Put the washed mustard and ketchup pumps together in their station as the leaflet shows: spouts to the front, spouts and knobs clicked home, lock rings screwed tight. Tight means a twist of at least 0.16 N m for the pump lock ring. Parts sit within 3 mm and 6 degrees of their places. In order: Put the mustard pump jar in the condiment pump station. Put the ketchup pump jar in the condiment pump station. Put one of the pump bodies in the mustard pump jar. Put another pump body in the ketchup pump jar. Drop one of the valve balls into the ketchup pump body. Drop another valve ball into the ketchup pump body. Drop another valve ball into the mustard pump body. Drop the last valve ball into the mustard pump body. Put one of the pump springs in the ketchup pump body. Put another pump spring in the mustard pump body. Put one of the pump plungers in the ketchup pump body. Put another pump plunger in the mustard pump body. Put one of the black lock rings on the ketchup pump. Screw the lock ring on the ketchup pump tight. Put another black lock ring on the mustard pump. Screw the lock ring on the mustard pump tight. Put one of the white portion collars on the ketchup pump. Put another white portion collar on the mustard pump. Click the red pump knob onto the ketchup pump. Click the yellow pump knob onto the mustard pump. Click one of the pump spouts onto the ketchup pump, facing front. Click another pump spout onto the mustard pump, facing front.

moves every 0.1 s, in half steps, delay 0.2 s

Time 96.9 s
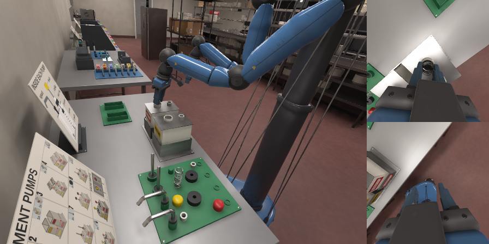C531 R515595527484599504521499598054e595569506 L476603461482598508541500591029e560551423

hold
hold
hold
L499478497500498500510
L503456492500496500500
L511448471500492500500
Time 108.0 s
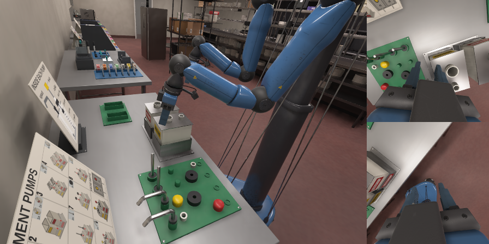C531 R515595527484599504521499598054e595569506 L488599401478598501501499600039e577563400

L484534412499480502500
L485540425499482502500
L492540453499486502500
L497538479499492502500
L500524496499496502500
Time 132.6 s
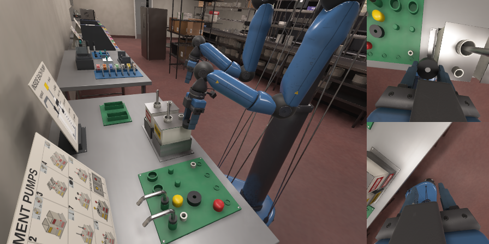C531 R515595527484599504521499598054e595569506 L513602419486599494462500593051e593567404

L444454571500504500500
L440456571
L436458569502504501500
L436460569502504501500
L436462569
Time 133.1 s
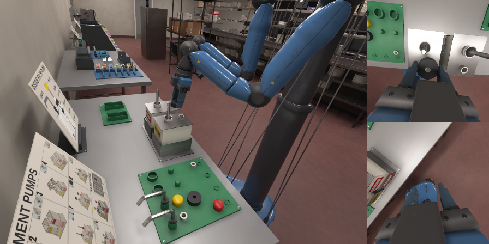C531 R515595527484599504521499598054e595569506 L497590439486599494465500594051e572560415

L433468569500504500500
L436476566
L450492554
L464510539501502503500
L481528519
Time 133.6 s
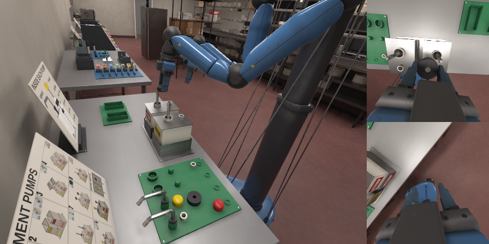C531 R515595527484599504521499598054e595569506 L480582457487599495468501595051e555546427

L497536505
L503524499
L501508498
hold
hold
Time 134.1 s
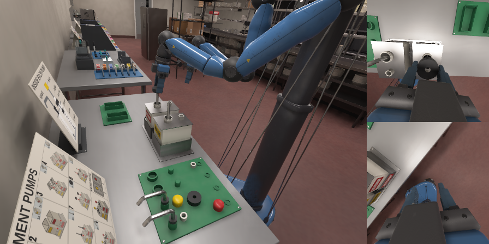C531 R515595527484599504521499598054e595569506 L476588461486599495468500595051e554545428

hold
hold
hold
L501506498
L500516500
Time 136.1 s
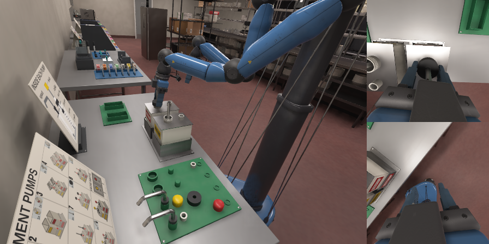C531 R515595527484599504521499598054e595569506 L476606461485599497481500598051e556547427

L500504500500602500500
L499504502500604500500
L501504503500604500500
L501504503500604500500
L501504503500596500500
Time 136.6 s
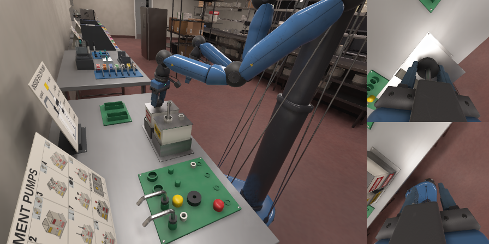C531 R515595527484599504521499598054e595569506 L476606461489599510569500572051e556548423

L501504503500560500500
L502504501500522500500
hold
hold
L500500500
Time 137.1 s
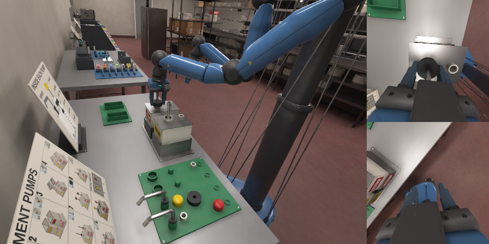C531 R515595527484599504521499598054e595569506 L476606461495599514594500534051e553546423

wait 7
L500500500500500500510
hold
hold
hold
hold
hold
L500498500498490499500
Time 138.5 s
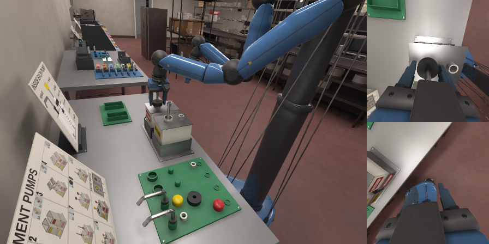C531 R515595527484599504521499598054e595569506 L476606461495599514594500534061e553546423

L502500501497456498500
L502502501493420496500
L500500500493404493500
L500498500494402491500
L500498500495402492500
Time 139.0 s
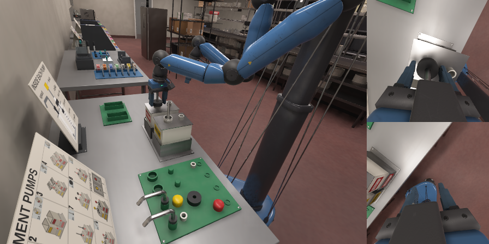C531 R515595527484599504521499598054e595569506 L476606461493599508572500569061e553546425

L501498498496404491500
L500496500499404490500
L500496500501402491500
L500498500500402496500
L503500499501402498500
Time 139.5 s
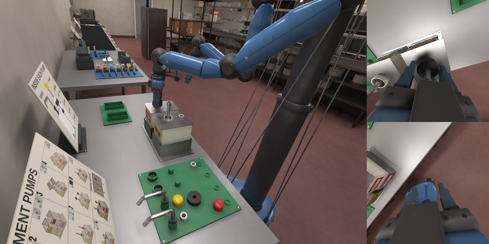C531 R515595527484599504521499598054e595569506 L476606461499600500489500599061e549541428

L502500501500402500500
L500498500500402500500
L500498500500402500500
L501500498500404500500
L500500500500404500500
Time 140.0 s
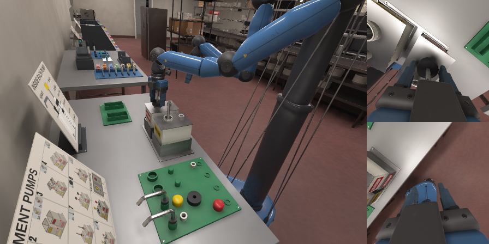C531 R515595527484599504521499598054e595569506 L476605461500600500413500550061e549541428

L500500500500402500500
L500500500500402500500
L500500500500402500500
L500498500500402500500
L500498500500412500500
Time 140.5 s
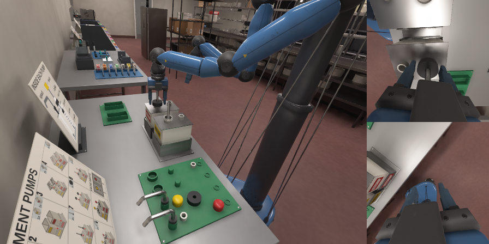C531 R515595527484599504521499598054e595569506 L476606461500600500408500460061e548540428

L500500500500448500500
hold
hold
L500498500499500502485
hold
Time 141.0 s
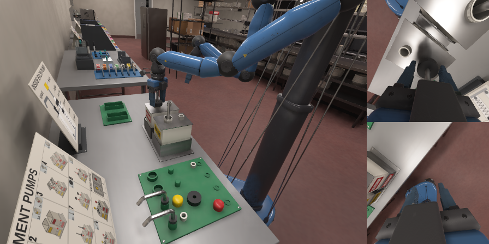C531 R515595527484599504521499598054e595569506 L476606461500600500439500420061e548540428

L503500499
hold
hold
hold
hold
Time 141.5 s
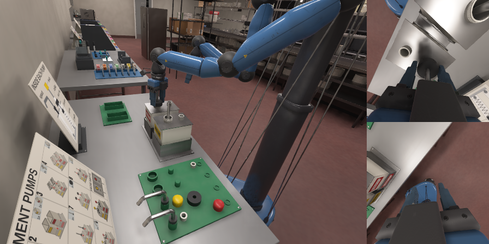C531 R515595527484599504521499598054e595569506 L476605461500600500439500420051e549541428

L500500500500528500495
L500500500500568500500
L500500500500592500500
L500500500500600500500
L500500500500600500500
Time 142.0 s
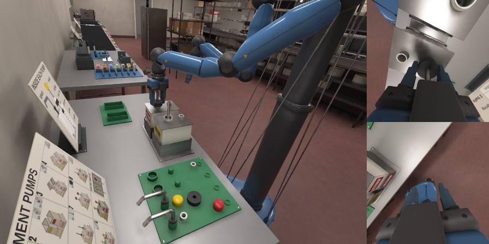C531 R515595527484599504521499598054e595569506 L476605461500600500412500453051e549541428

L500500500500600500500
L502500501500602500500
L502500501500602500500
L502500501500600500500
L500500500500600500500
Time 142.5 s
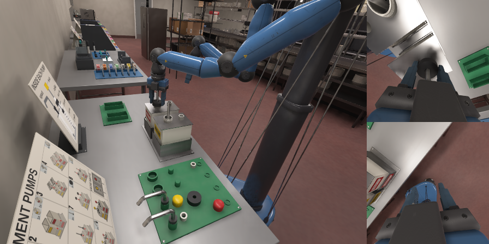C531 R515595527484599504521499598054e595569506 L476606461500600500411500545051e549541428

L502500501500602500500
L502500501500602500500
L500500500500600500500
L500500500500600500500
L501500498500600500500
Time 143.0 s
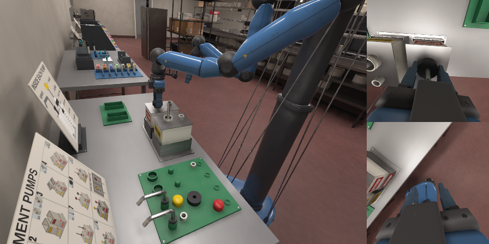C531 R515595527484599504521499598054e595569506 L476606461500600500486500599051e549541428

L501500498500600500500
L500500500500602500500
L500500500500602500500
L500500500500600500500
L501500498500600500500
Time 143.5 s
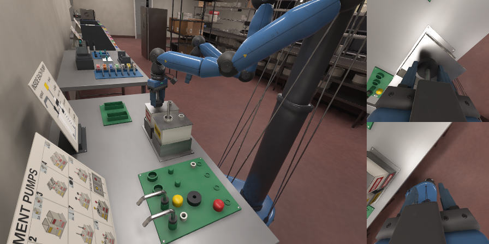C531 R515595527484599504521499598054e595569506 L476606461500600500573500568051e548540428

L501500498500600500500
L498500499500600500500
L498500499500602500500
L500500500500602500500
L500500500500600500500
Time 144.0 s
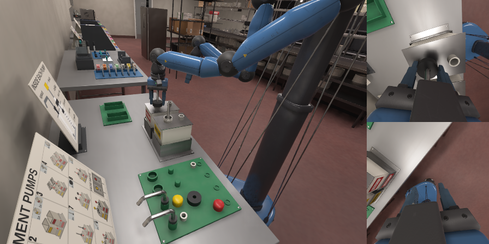C531 R515595527484599504521499598054e595569506 L476606461500600500598500480051e548540428

L500500500500600500500
L500500500500600500500
L500500500500602500500
L500500500500602500500
L500500500500600500500
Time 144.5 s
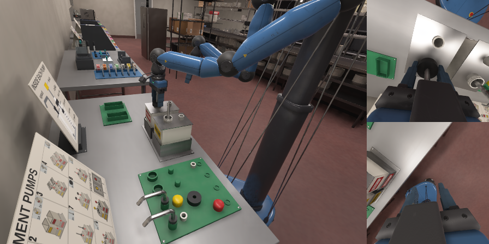C531 R515595527484599504521499598054e595569506 L476606461500600500540500408051e548540428

L500500500500574500500
L500500500500532500500
hold
hold
L500500500500500500510
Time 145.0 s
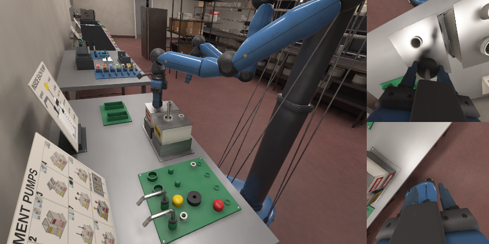C531 R515595527484599504521499598054e595569506 L476606461500600500488500401051e549541428

hold
hold
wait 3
L500498500500490500500
L500498500500452500500
L500500500500412500500
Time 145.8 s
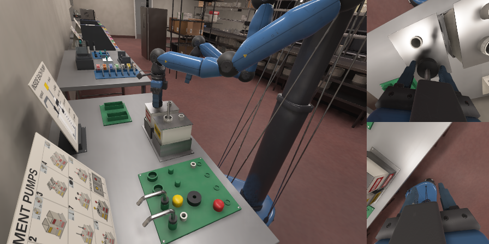C531 R515595527484599504521499598054e595569506 L476606461500600500489500401061e549541428

L500500500500396500500
L500498500500392500500
L500498500500392500500
L500500500500392500500
L500500500500394500500
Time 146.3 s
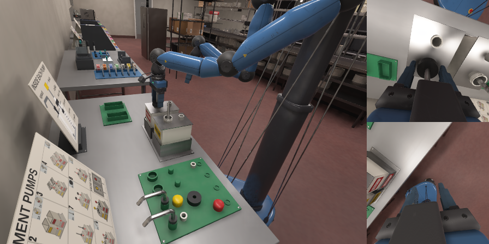C531 R515595527484599504521499598054e595569506 L476606461500600500568500427061e548540428

L500498500500394500500
L500498500500392500500
L500500500500394500500
L500500500500394500500
L503500499500392500500
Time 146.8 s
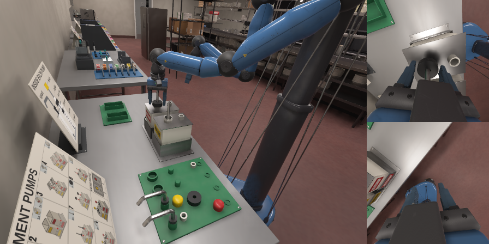C531 R515595527484599504521499598054e595569506 L476606461500600500598500520061e548540428

L503500499500392500500
L500500500500394500500
L500500500500394500500
L500498500500392500500
L500500500500392500500
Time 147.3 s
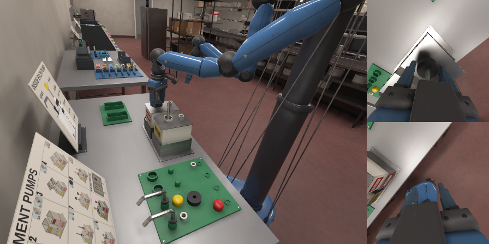C531 R515595527484599504521499598054e595569506 L476606461500600500535500594061e549541428

L500500500500394500500
L500500500500394500500
L500498500500392500500
L502498501500392500500
L500498500500394500500
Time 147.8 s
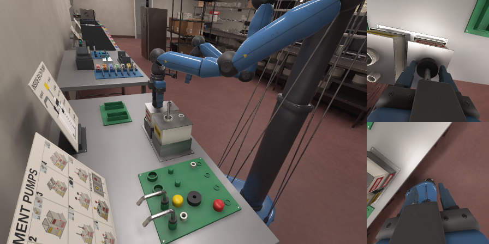C531 R515595527484599504521499598054e595569506 L476606461500600500438500579061e549540428

L500500500500394500500
L500500500500392500500
L500500500500392500500
L500498500500394500500
L501498498499394502500
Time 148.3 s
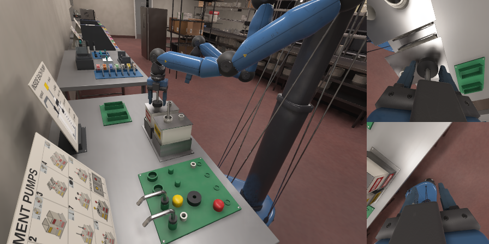C531 R515595527484599504521499598054e595569506 L476606461500600500401500488061e548540428

L501500498499404502500
L502500501500442500500
hold
hold
L500500500500500500485
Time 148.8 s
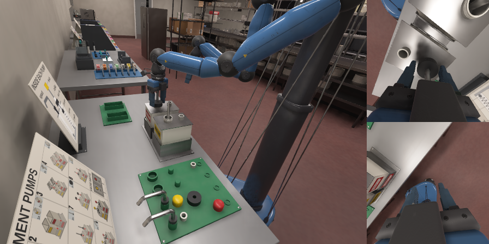C531 R515595527484599504521499598054e595569506 L476606461500600500436500423061e548540428

hold
hold
hold
hold
L500500500500528500494
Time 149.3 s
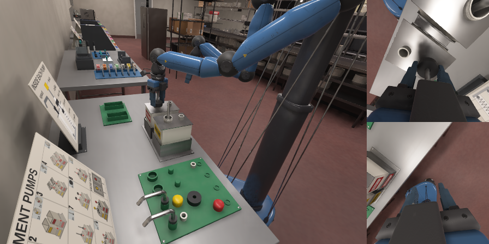C531 R515595527484599504521499598054e595569506 L476606461500600500436500423051e548540428

L500500500500572500500
L500500500502600501500
L500500500500606500500
L500500500500606500500
L500500500500606500500
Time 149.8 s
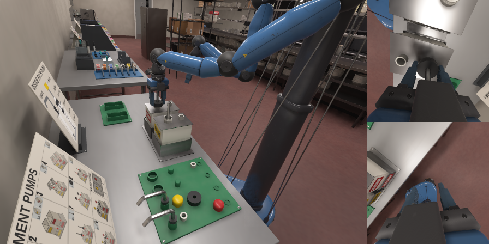C531 R515595527484599504521499598054e595569506 L476606461500600500405500468051e549540428

L500500500500606500500
L500500500500606500500
L500500500500606500500
L500500500500606500500
L498500499500606500500
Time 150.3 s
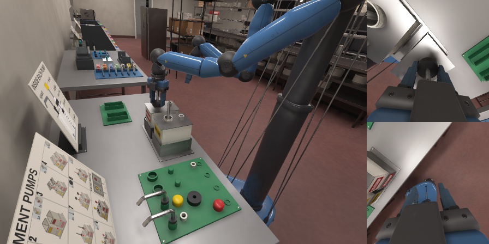C531 R515595527484599504521499598054e595569506 L476606461500600500423500563051e549541428

L498500499500606500500
L500500500500606500500
L500500500500606500500
L500500500500606500500
L500500500500606500500
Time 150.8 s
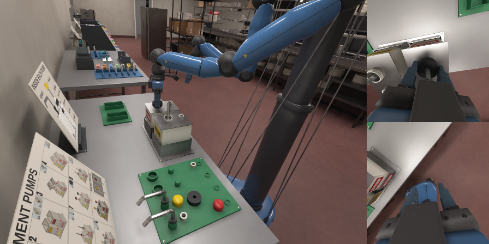C531 R515595527484599504521499598054e595569506 L476606461500600500512500599051e549541428

L500500500500606500500
L500500500500606500500
L500500500500606500500
L500500500500606500500
L500500500500608500500
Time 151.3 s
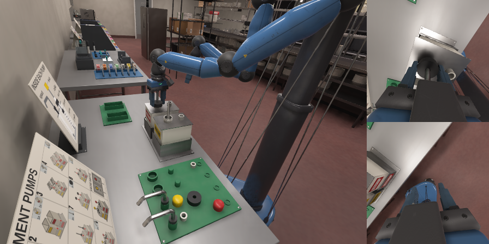C531 R515595527484599504521499598054e595569506 L476607461500600500591500542051e549541428

L500500500500608500500
L500500500500606500500
L500500500500606500500
L502500501500598500500
L502500501500588500500
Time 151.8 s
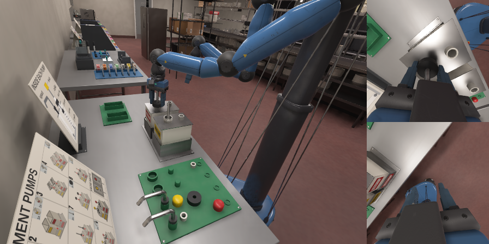C531 R515595527484599504521499598054e595569506 L476607461500600500584500445051e548540428

L502500501500578500500
L500500500500570500500
L500500500500564500500
L500500500500558500500
L503500499500554500500
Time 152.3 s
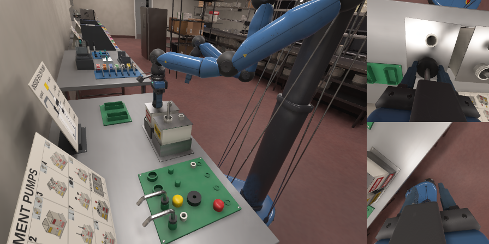C531 R515595527484599504521499598054e595569506 L476607461500600500524500403052e548540428

L500500500500548500500
L500500500500534500500
hold
hold
L500500500500504500510
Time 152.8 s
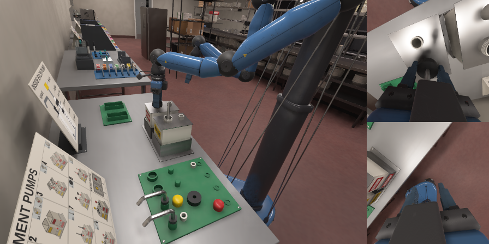C531 R515595527484599504521499598054e595569506 L476607461500600500486500401052e548540428

hold
hold
hold
hold
hold
hold
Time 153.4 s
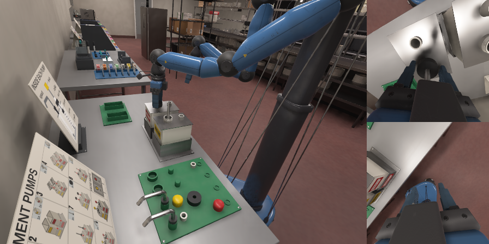C531 R515595527484599504521499598054e595569506 L476607461500600500485500401061e548540428

hold
L500476500500498500508
L501452498500492500500
L502430497502470504500
L506414490506444506500
L512408477509432508500
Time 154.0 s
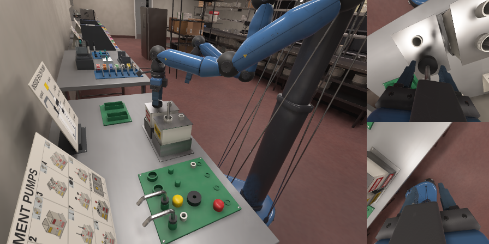C531 R515595527484599504521499598054e595569506 L476600461500600500490500401069e550542427

L518412459511428509500
L527436437514426508500
L536466419514428508500
L540498409514428504500
L541520408514428500500
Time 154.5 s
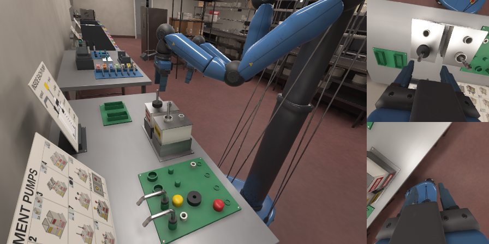C531 R515595527484599504521500598054e595569506 L481579450488599507552512415069e559552418

L542536410511426493500
L540544412509426489500
L539548414508426486500
L539548414508426484500
L539546411506426483500
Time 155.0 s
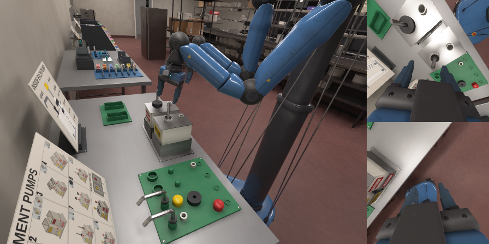C531 R515595527484599504521499598054e595569506 L492586425486599509594516470069e573561406

L539546411505426484500
L539548414504426486500
L539546414503426488500
L538546416501426494500
L538546416501426498500
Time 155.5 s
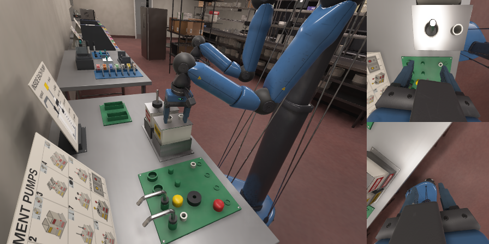C531 R515595527484599504521499598054e595569506 L503599401494599508591502540069e583565399

L539546414502428501500
L539546414501426503500
L538548416501426503500
L537552417501426503500
L536556419498426503500
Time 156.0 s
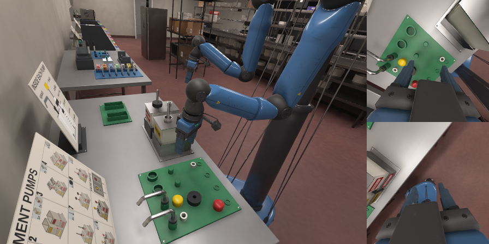C531 R515595527484599504521499598054e595569506 L513612377490599506543499590069e596568396

L534560422498426503500
L531568432498428503500
L525572445499432502500
L514562466497450501500
L504548486497472501500
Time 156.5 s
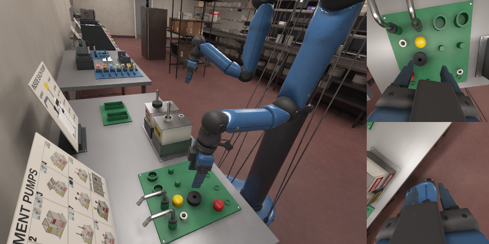C531 R515595527484599504521499598054e595569506 L523629357486599497474499597069e601568396

L501526498499488502500
L500506500
hold
hold
L500500500
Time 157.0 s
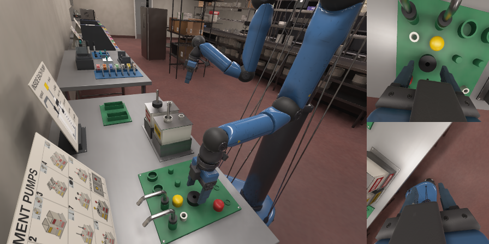C531 R515595527484599504521499598054e595569506 L524638354486599494456499590069e601568396

hold
hold
hold
L500516500
L500532500
L500538500
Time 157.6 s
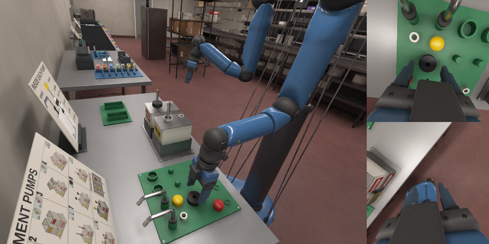C531 R515595527484599504521499598054e595569506 L524639354486599494456500590069e601568396

L500534500
L500520500
hold
hold
hold
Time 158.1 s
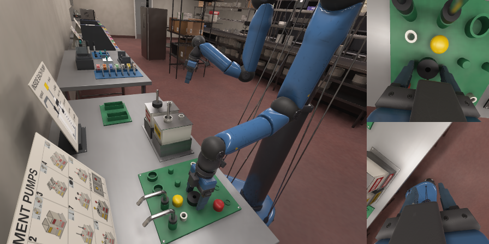C531 R515595527484599504521499598054e595569506 L524646354486599494456499590069e599568395

L502500501498500499475
hold
L500500500
hold
hold
hold
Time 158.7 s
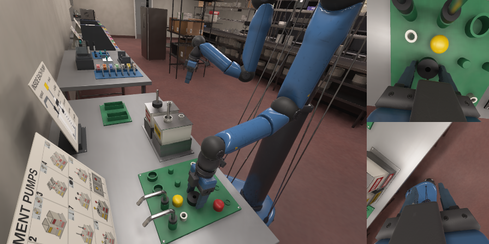C531 R515595527484599504521499598054e595569506 L524646354487599493456500590051e599568395

hold
L500500500500500500494
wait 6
L500478500
L499454502
L496430510
L493414519500498500500
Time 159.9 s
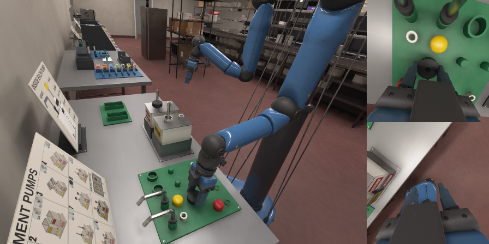C531 R515595527484599504521499598054e595569506 L524642354487599493456500590050e600568396

L488410530
L483412543501498498500
L476418553
L471424562502498501500
L468432570502498501500
